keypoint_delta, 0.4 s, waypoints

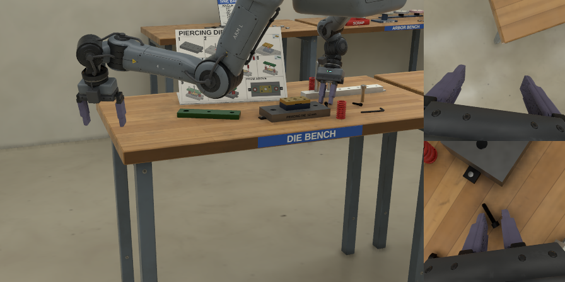R 422 547 2045, -20 91 -37, -88 0 48, 26. L -302 449 1494, 6 97 24, 98 -1 -19, 94. Base. Camera 566, 0 32 95, 100 1 0

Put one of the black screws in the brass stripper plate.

R500500500477500513523500488 L500500500 B500500500
